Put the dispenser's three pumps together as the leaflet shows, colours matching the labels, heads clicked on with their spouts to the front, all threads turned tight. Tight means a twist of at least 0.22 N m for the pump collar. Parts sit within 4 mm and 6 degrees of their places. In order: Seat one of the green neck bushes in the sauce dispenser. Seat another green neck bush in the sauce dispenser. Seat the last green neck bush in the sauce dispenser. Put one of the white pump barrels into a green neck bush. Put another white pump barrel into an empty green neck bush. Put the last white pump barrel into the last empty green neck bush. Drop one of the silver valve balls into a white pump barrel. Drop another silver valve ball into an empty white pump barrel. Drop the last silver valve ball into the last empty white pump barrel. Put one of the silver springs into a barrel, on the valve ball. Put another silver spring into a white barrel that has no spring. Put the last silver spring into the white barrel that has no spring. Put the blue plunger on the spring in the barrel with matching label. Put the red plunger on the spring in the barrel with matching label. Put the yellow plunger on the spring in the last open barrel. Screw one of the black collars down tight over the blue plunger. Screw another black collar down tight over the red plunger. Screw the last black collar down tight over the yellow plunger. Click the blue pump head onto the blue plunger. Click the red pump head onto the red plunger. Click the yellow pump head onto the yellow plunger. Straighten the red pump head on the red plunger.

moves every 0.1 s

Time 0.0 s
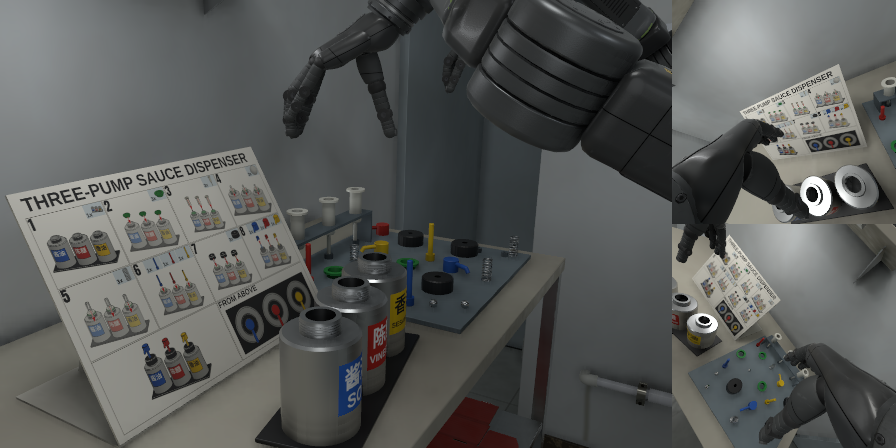C516 R562516514500600500401500515096t515488623i521606624m504606625r487607622l472604602e649507535 L502525446500600500599500485096t515512623i521394624m504394625r487393622l472396602e539505368

R501499499 L501499499
R501496499 L501496499
R502489498e503491499 L502489498e499502506
R502481498e505481498 L503480498500500501500e499501509
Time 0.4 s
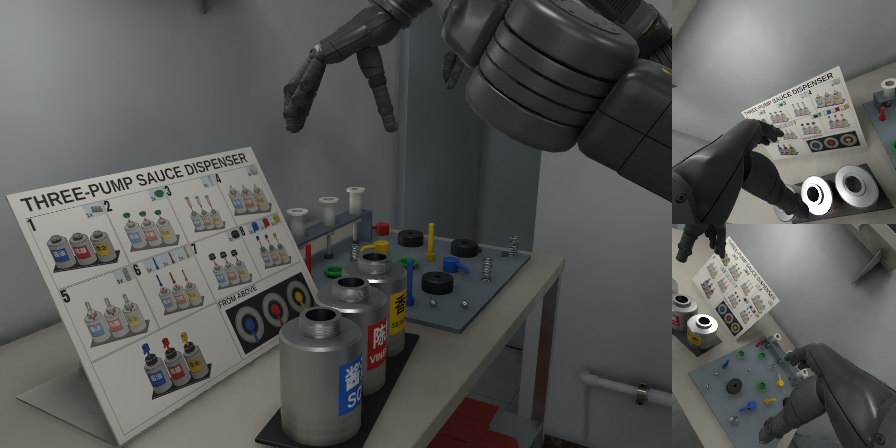C516 R562513514500600500401500516096t515488623i521606624m504606625r487607622l472604602e649505535 L502522446500600500599500485096t515512623i521394624m504394625r487393622l472396602e539505369

R502474498500500501500e506473497 L502473498e501497511
R502472498e506471497 L502472499e503491512
R501472499e505471497 L501473499e504488510
R500476499e503474498 L500478499e504488508
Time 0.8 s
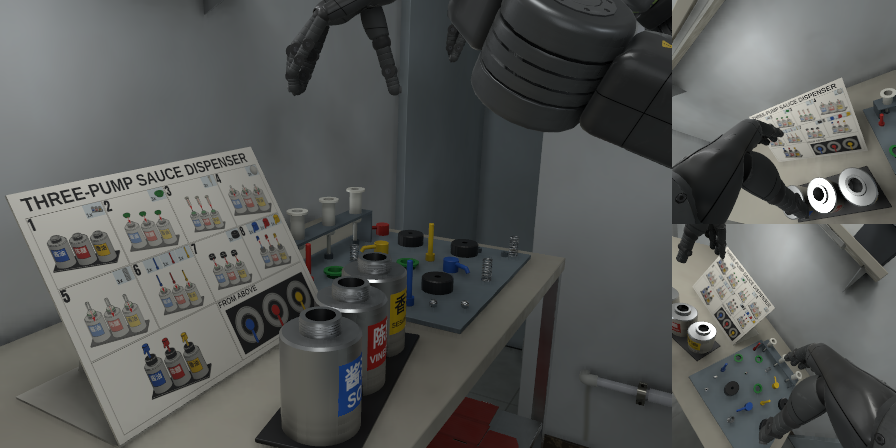C516 R563502514499600500401499516096t515488623i521606624m504606625r487607622l472604602e651493533 L503511446499600500599501485096t515512623i521394624m504394625r487393622l472396602e540502373

R499480499e503477499 L499481498e503488506
R499479498e503477499 L499480499e503487507
R499479499e502476499 L499479499e504487507
R500479499e501477500 L499481499e503489508
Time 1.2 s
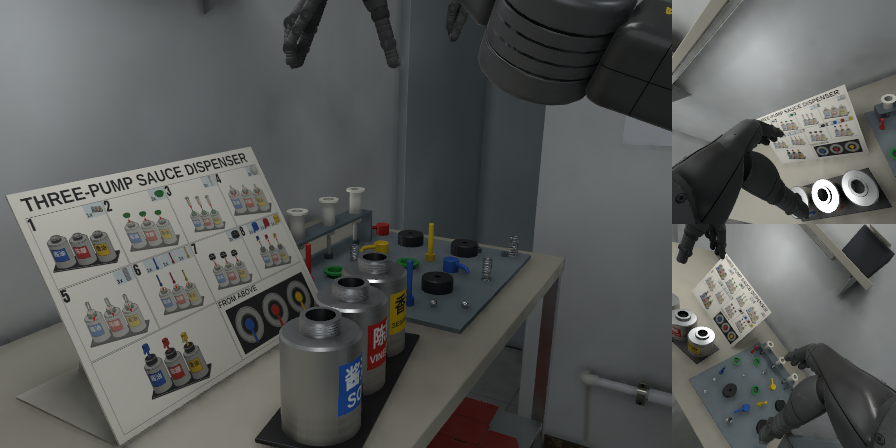C516 R562494514499600500401500516096t515488623i521606624m504606625r487607622l472604602e652483533 L502503445500600500599500485096t515512623i521394624m504394625r487393622l472396602e541497375

R499481499e501478501 L500481499e502490508
R499484499e501480502 L500485499e501494508
R499492499500500499500e500489502 L499493499500500499500e501501508
Le501505506
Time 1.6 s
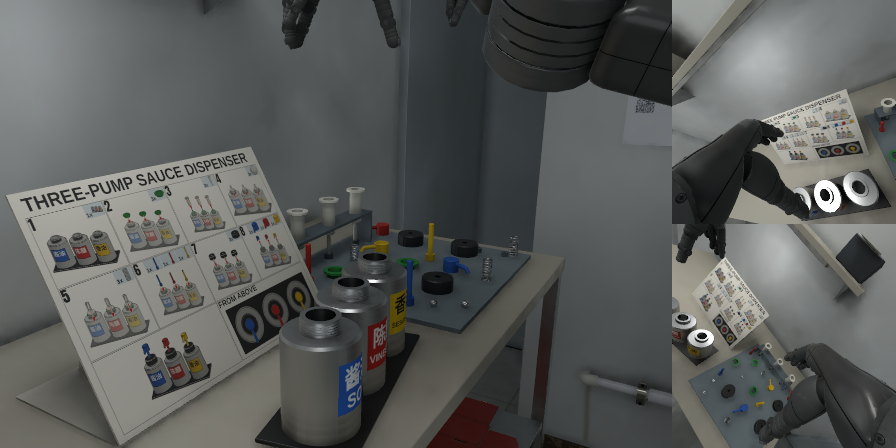C516 R562489514500600500401500516096t515488623i521606624m504606625r487607622l472604602e653475533 L502499446500600500599500485096t515512623i521394624m504394625r487393622l472396602e542494378

hold
hold
hold
hold
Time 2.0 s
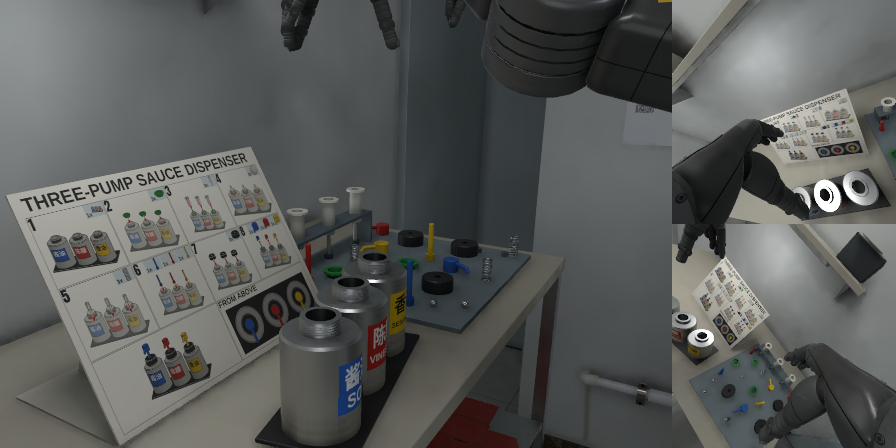C516 R562489514500600500401500516096t515488623i521606624m504606625r487607622l472604602e652475533 L502499446501600500599499485096t515512623i521394624m504394625r487393622l472396602e542495379

R507499500
R512499503
R514499504
R513498503
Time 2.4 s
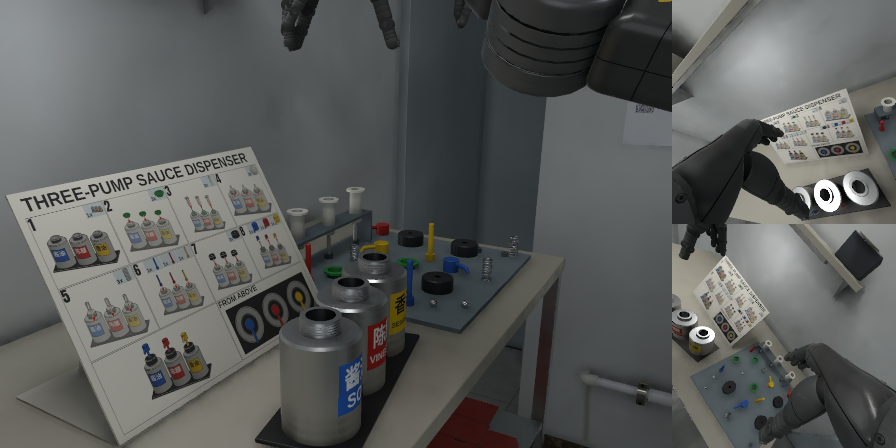C516 R566489516500600500401500516096t515488623i521606624m504606625r487607622l472604602e654479534 L502499446501600500599499485096t515512623i521394624m504394625r487393622l472396602e542495379

R508498501
hold
hold
hold
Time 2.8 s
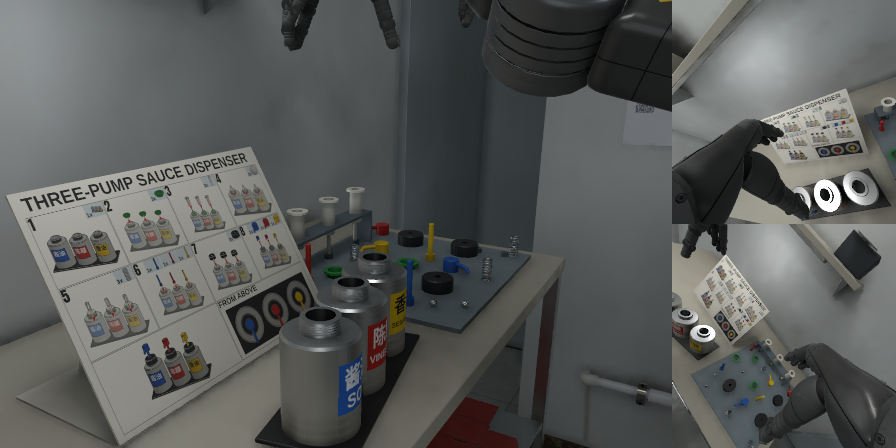C516 R568489516500600500401500516096t515488623i521606624m504606625r487607622l472604602e655480535 L502498446500600500599499485096t515512623i521394624m504394625r487393622l472396602e542495379

hold
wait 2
R501497498
hold
hold
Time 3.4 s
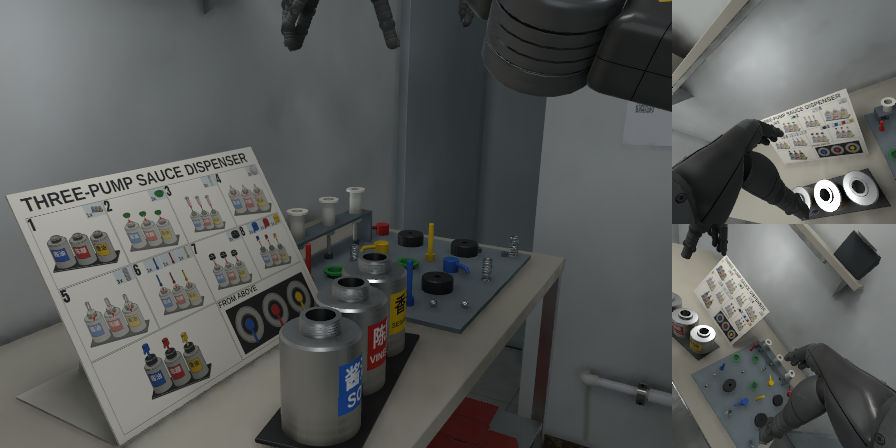C516 R568489516500600500401500516096t515488623i521606624m504606625r487607622l472604602e655480535 L502499446501600500599499485096t515512623i521394624m504394625r487393622l472396602e542495379

hold
B500500499
B501498491
B502495476
B502492459
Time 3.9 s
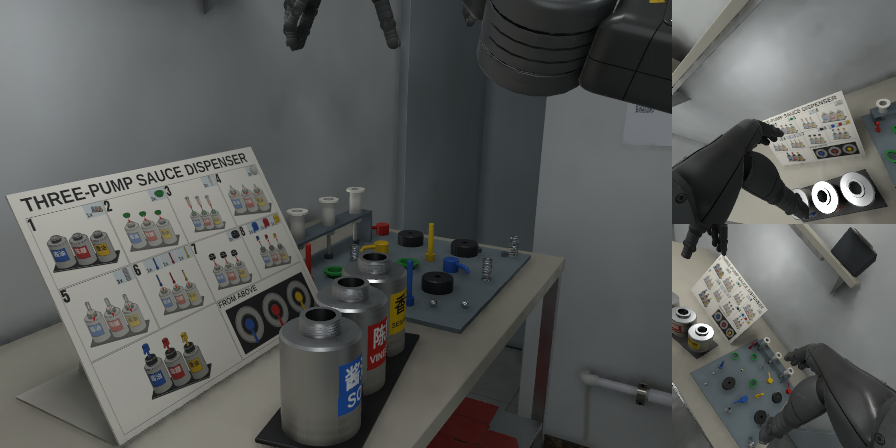C516 R570489517500600500402500517096t515488623i521606624m504606625r487607622l472604602e659480535 L502498448501600500599499483096t515512623i521394624m504394625r487393622l472396602e541495383

B503489445
B503487437
B503487434
B503488437
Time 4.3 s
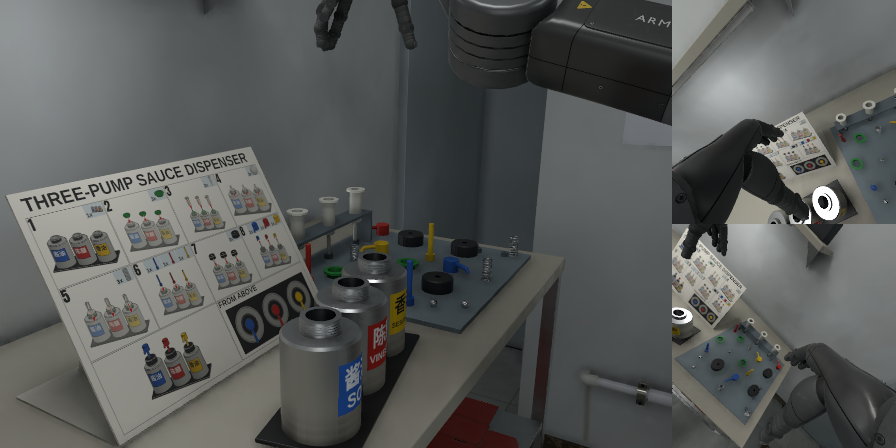C516 R592489534500600499407500536096t515488623i521606624m504606625r487607622l472604602e682480533 L513499479500600499593499464096t515512623i521394624m504394625r487393622l472396602e538495405

R500498495501500500500 B503489443
L499499496501500500500 B503491454
B502494468
B501497485
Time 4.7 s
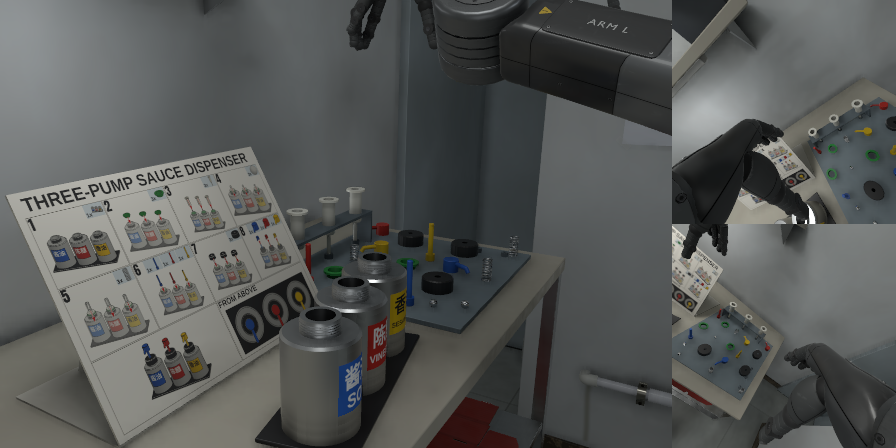C516 R610489541500600500413500550096t515488623i521606624m504606625r487607622l472604602e699480528 L524499499500600500587500451096t515512623i521394624m504394625r487393622l472396602e537495422

hold
B500500500
B500500497
B500499495
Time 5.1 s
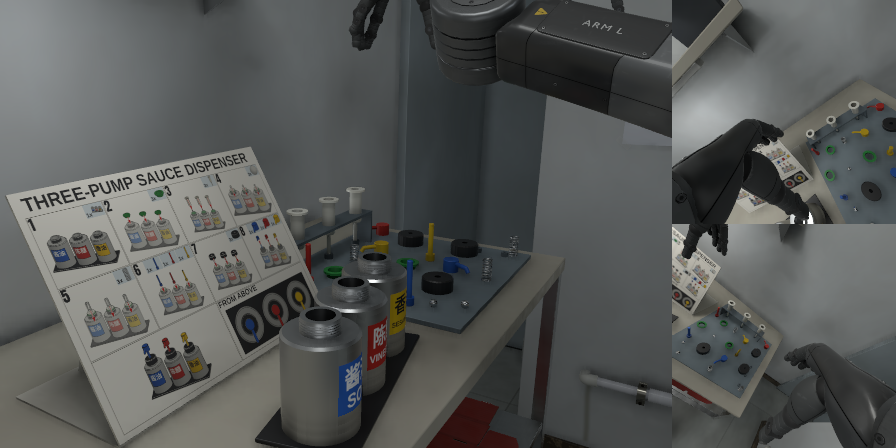C516 R611489541500600500414500550096t515488623i521606624m504606625r487607622l472604602e700480527 L524499500500600500587500450096t515512623i521394624m504394625r487393622l472396602e537495423

B500498493
B501498492
B501498491
B501498490
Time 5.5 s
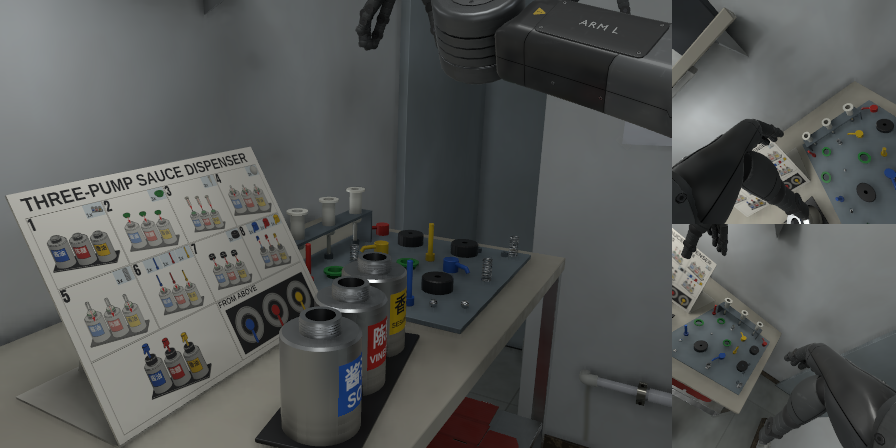C516 R615489543500600500415500552096t515488623i521606624m504606625r487607622l472604602e703480527 L527498504500600500585500448096t515512623i521394624m504394625r487393622l472396602e538495426

B501498489
B501498487
B500497486
B501497485
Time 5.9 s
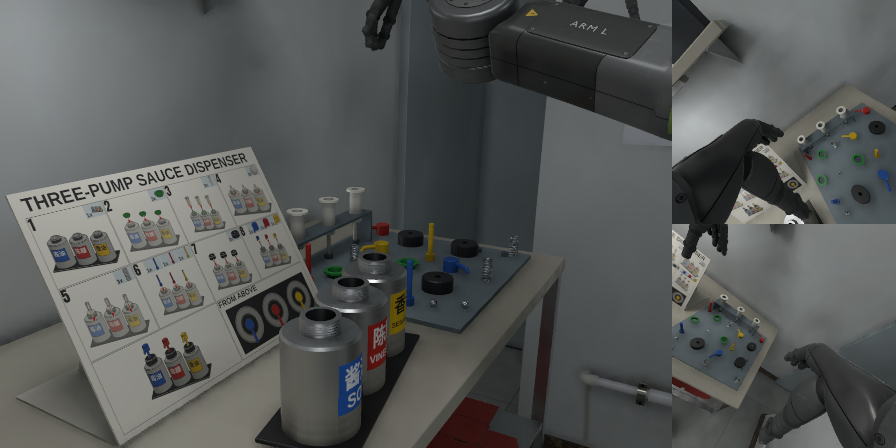C516 R619489544500600500417500556096t515488623i521606624m504606625r487607622l472604602e707480525 L530499508500600500583500445096t515512623i521394624m504394625r487393622l472396602e538495431

B501497485
B501497484
B501497484
B501497483
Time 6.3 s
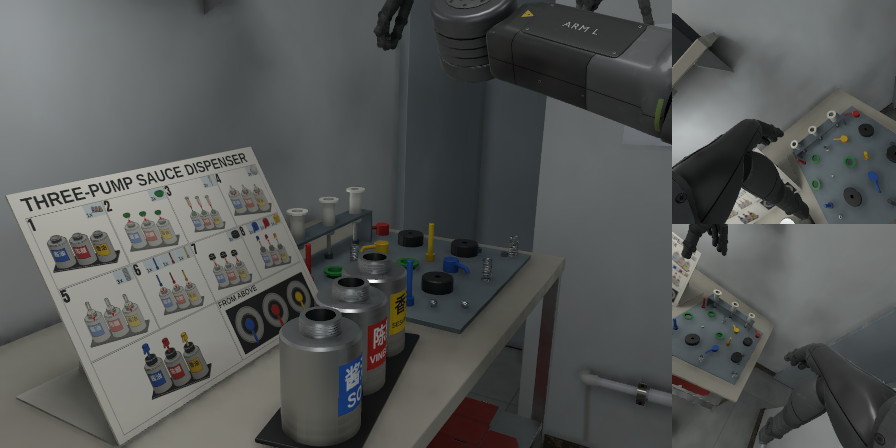C516 R626489546500600500420500560096t515488623i521606624m504606625r487607622l472604602e712480522 L535498515500600500581500441096t515512623i521394624m504394625r487393622l472396602e539495437

B501497483
B501496482
B501496482
L500499499 B501497483
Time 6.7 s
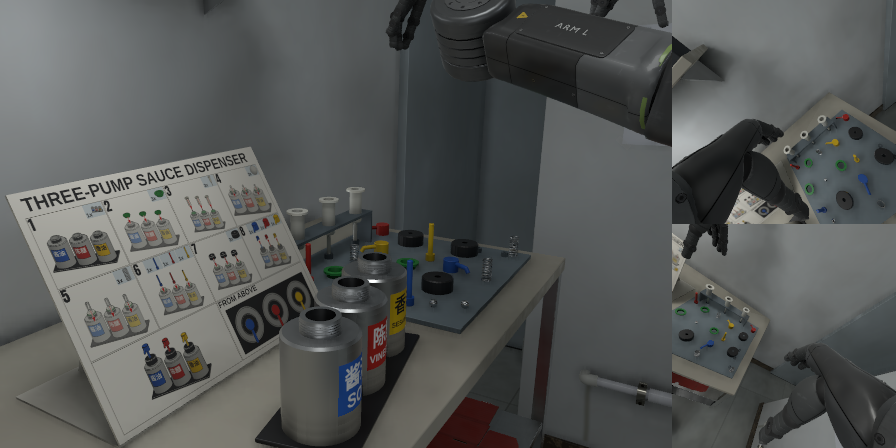C516 R633489548500600500423500564096t515488623i521606624m504606625r487607622l472604602e718480519 L541499521500600500577500437096t515512623i521394624m504394625r487393622l472396602e541495443

B501497483
B501497483
B501497484
B501497485
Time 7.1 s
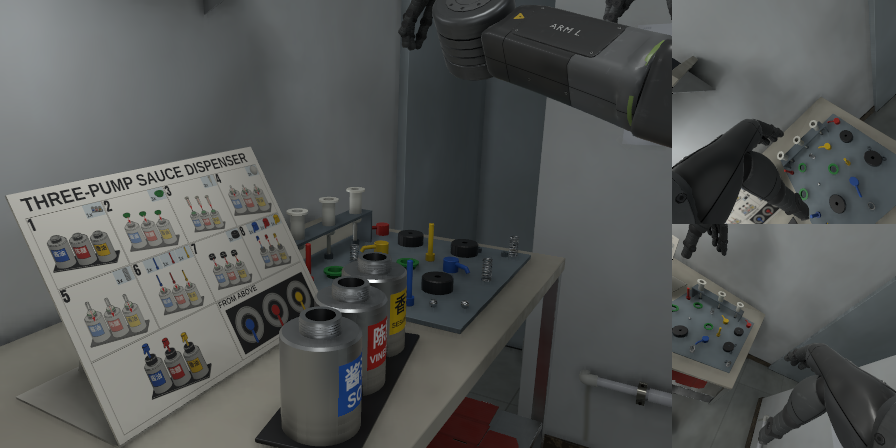C516 R640489549500600500426500567096t515488623i521606624m504606625r487607622l472604602e723480516 L546498526500600500574500433096t515512623i521394624m504394625r487393622l472396602e542495449

B501497486
B501497486
B501497487
B501498488
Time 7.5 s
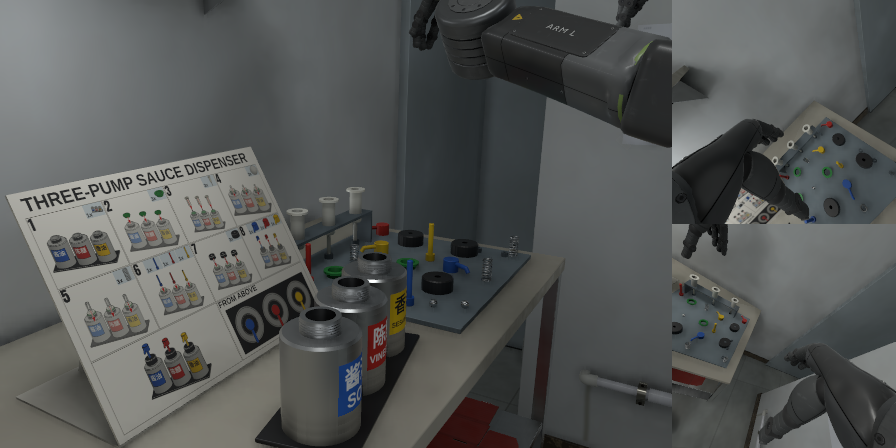C516 R646489549500600500429500571096t515488623i521606624m504606625r487607622l472604602e728480513 L551498531500600500571500430096t515512623i521394624m504394625r487393622l472396602e544495454

B500498490
B500498491
B501498492
B501499493
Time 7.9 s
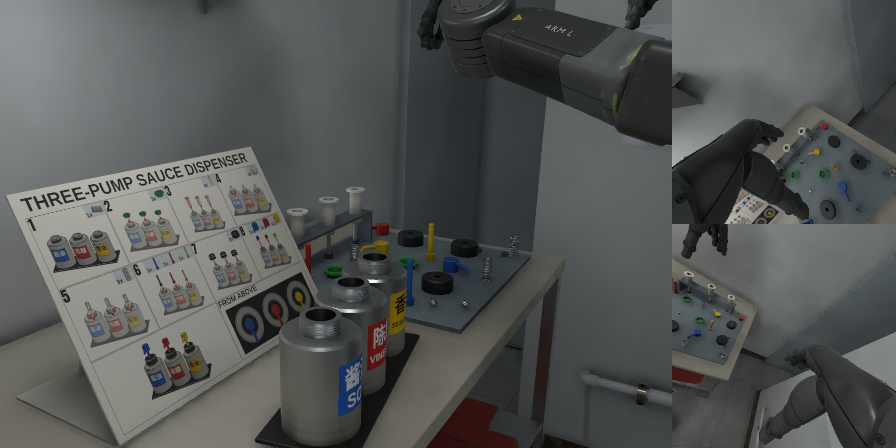C516 R650489550500600500432500573096t515488623i521606624m504606625r487607622l472604602e731480511 L555498535500600500569500428096t515512623i521394624m504394625r487393622l472396602e546495457

B500499495
B500499497
B500500498
hold
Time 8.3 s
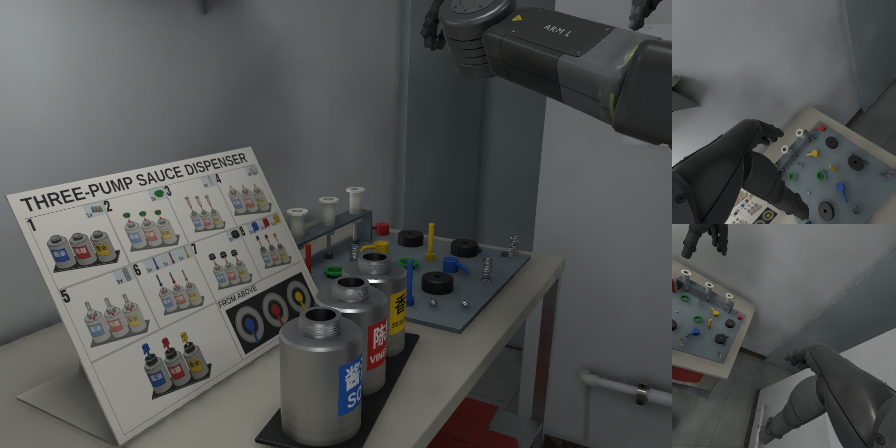C516 R652489550500600500432500574096t515488623i521606624m504606625r487607622l472604602e732480510 L557498536500600500568500427096t515512623i521394624m504394625r487393622l472396602e546495459

hold
hold
hold
hold
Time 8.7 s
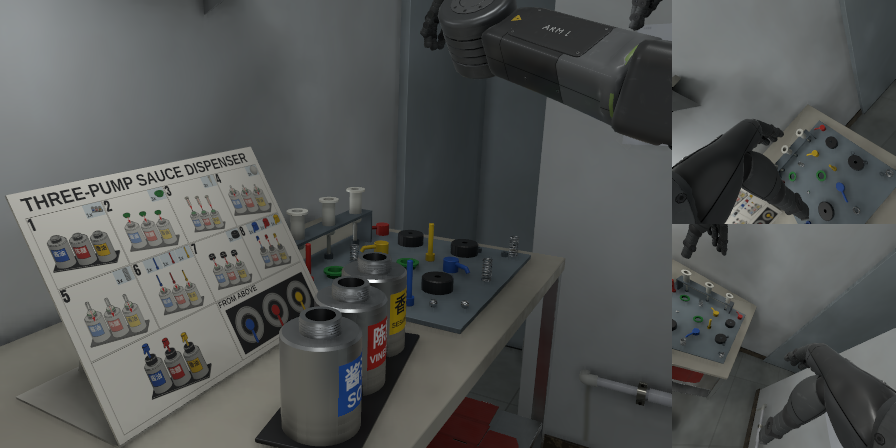C516 R652489550500600500432500574096t515488623i521606624m504606625r487607622l472604602e732480510 L556498536500600500568500427096t515512623i521394624m504394625r487393622l472396602e546495459

hold
hold
hold
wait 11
R489503506500497500500
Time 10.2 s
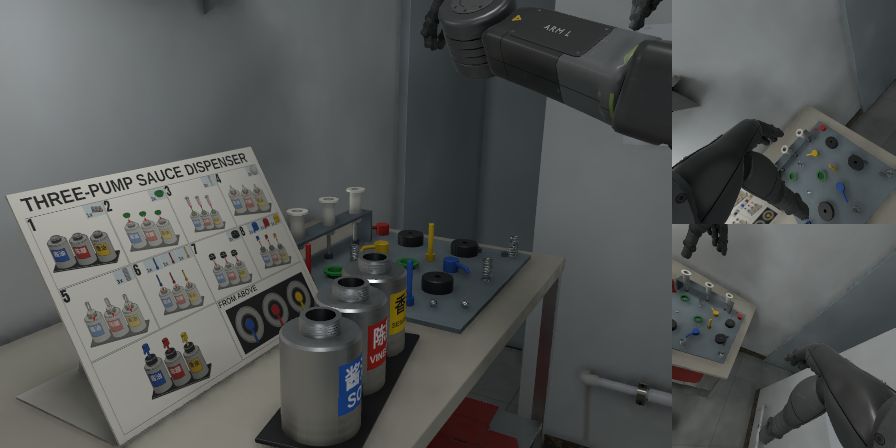C516 R652489550500600500432500573096t515488623i521606624m504606625r487607622l472604602e732480510 L557498536500600500568500427096t515512623i521394624m504394625r487393622l472396602e546495459

R477507514500494500500
R467511521500492500500
R461513525500491500500
R458514527500490500500
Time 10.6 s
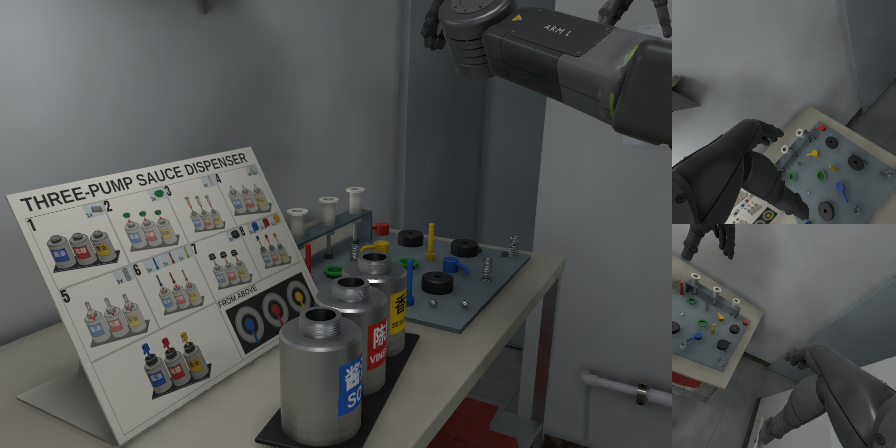C516 R638494559501600500424501565096t515488623i521606624m504606625r487607622l472604602e725474514 L557498536500600500568500427096t515512623i521394624m504394625r487393622l472396602e546495459

R458514527501490501500
R459514527501490501500
R460514527501490501500
R459514526500489501500
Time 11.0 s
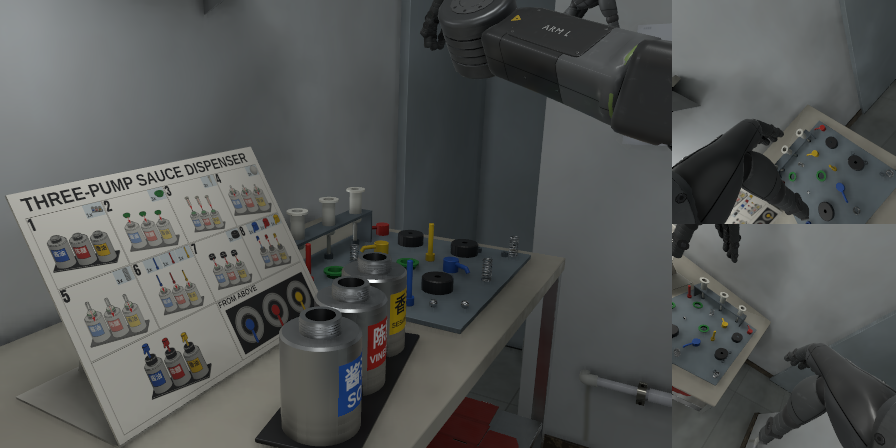C516 R622500571501600500415501553096t515488623i521606624m504606625r487607622l472604602e711468522 L556499536500600500568500427096t515512623i521394624m504394625r487393622l472396602e546495459

R459514526500489501500
R459514526500490501500
R459513526501490501500
R459513526501490501500
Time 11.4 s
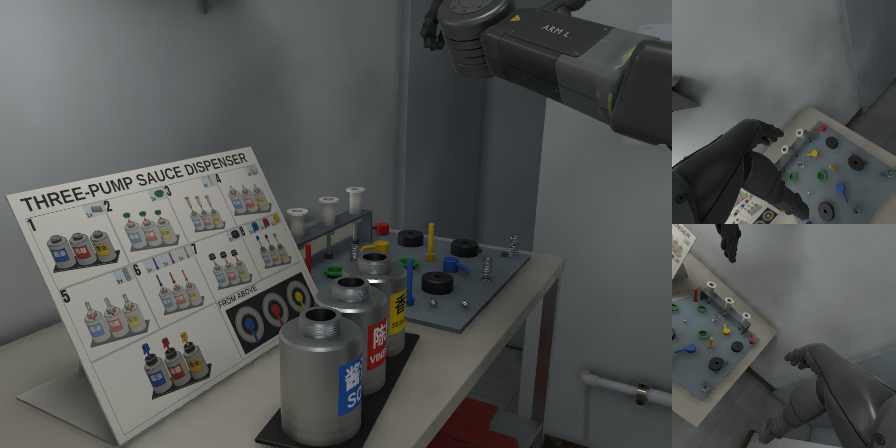C516 R605506582501600500408501540096t515488623i521606624m504606625r487607622l472604602e694467530 L556499536500600500568500427096t515512623i521394624m504394625r487393622l472396602e546495459

R459513527501490501500
R459514526501490501500
R461513525501490500500e448523519
R468511521500492500500
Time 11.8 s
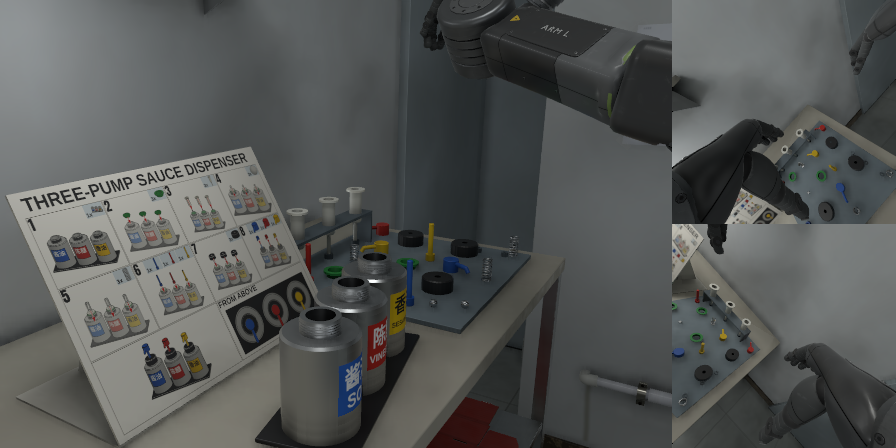C516 R589512593501600500404501527096t515488623i521606624m504606625r487607622l472604602e673473538 L556499536500600500568500427096t515512623i521394624m504394625r487393622l472396602e546495459

R476508515500494501500
R487503507
hold
R501498498501500500500
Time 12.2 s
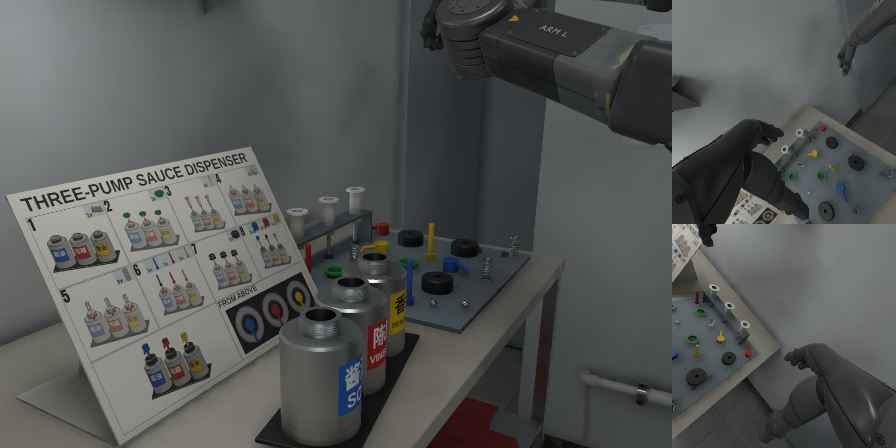C516 R584514596500600500403500523096t515488623i521606624m504606625r487607622l472604602e663478540 L556499536500600500568500427096t515512623i521394624m504394625r487393622l472396602e546495459

hold
hold
B500499496
B501497484
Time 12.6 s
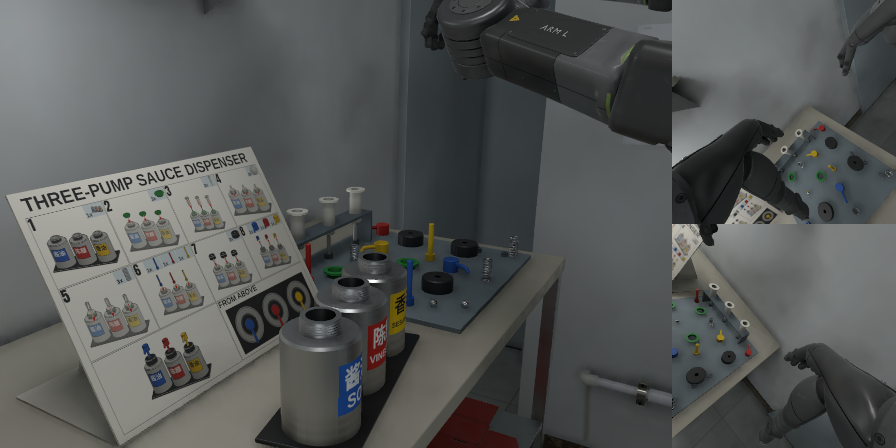C516 R585514596500600500403500523096t515488623i521606624m504606625r487607622l472604602e664478540 L557499536500600500568500426096t515512623i521394624m504394625r487393622l472396602e546495459

B503493467
B504490452
B504487442
B504485435
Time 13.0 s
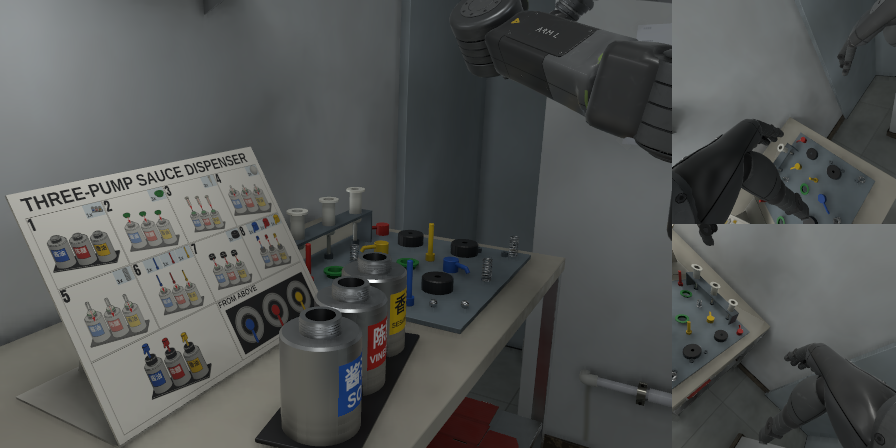C516 R615514607500600500408500539096t515488623i521606624m504606625r487607622l472604602e681478539 L578499552500600500555500417096t515512623i521394624m504394625r487393622l472396602e554495474

B504486435
B504487438
B503488446
B502491459
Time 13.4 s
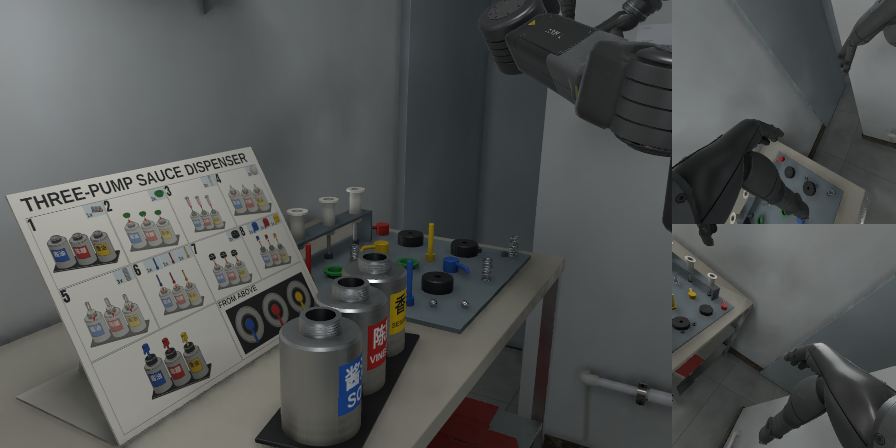C516 R651514612500600500416500554096t515488623i521606624m504606625r487607622l472604602e705478533 L605499564500600500539500408096t515512623i521394624m504394625r487393622l472396602e567495493

B502495476
hold
hold
hold
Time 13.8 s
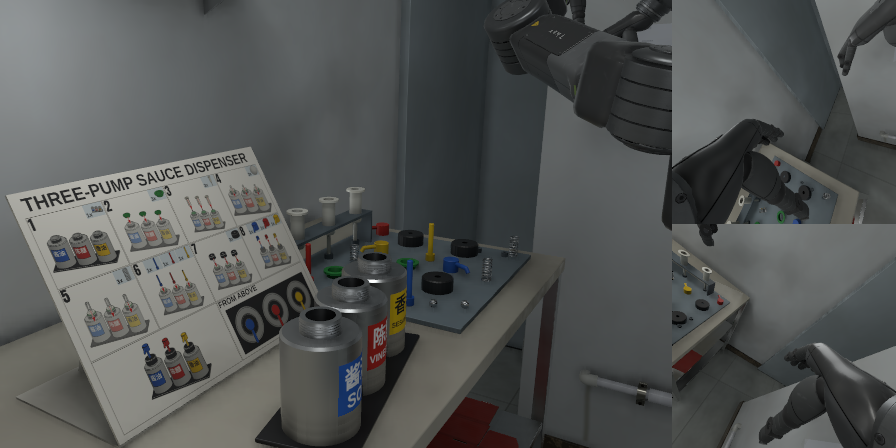C516 R656514612500600500418500557096t515488623i521606624m504606625r487607622l472604602e710478531 L608499566500600500537500407096t515512623i521394624m504394625r487393622l472396602e571495497

hold
hold
hold
hold
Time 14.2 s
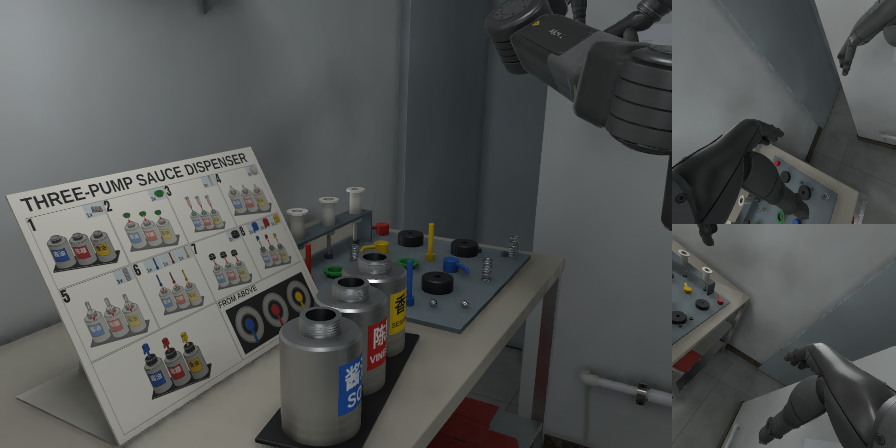C516 R656514612500600500418500557096t515488623i521606624m504606625r487607622l472604602e710478531 L609499566500600500537500407096t515512623i521394624m504394625r487393622l472396602e571495497

hold
hold
hold
hold
hold
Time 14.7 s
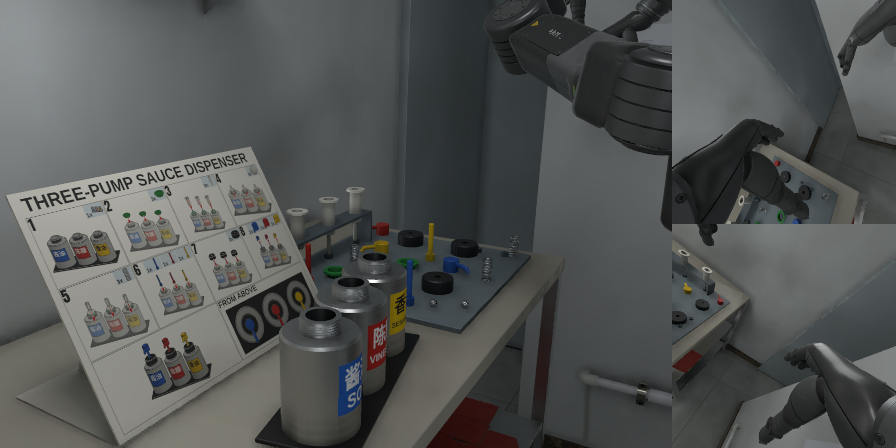C516 R656514612500600500418500557096t515488623i521606624m504606625r487607622l472604602e710478531 L608499566500600500537500407096t515512623i521394624m504394625r487393622l472396602e571495497

Lr500504501
Li501500500m501500500r500524499l501512505
Li502500500m502500500r501558481l504543504
Li502500500r502560455l507563481
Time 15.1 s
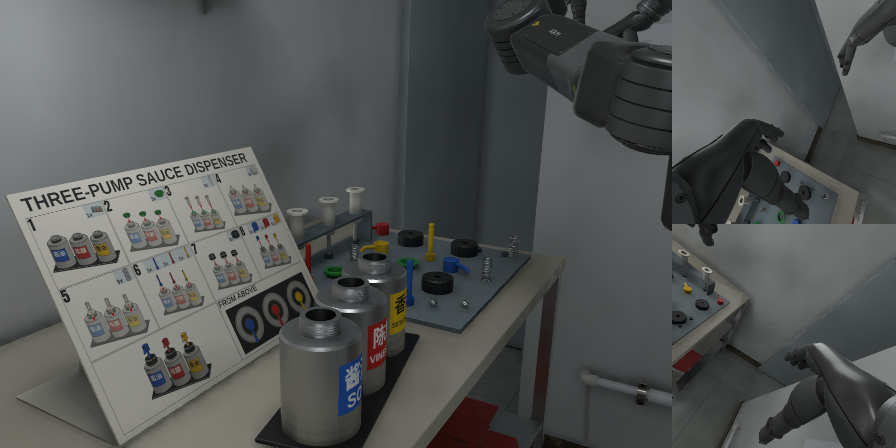C516 R656514612500600500418500557096t515488623i521606624m504606625r487607622l472604602e710478531 L609499566500600500537500407096t515512623i522395624m505394625r487422620l473412608e571495497

Lr503538450l506550456
Lr501511464l503522459
Lr501501486l500502478
Lr500500495l500499491
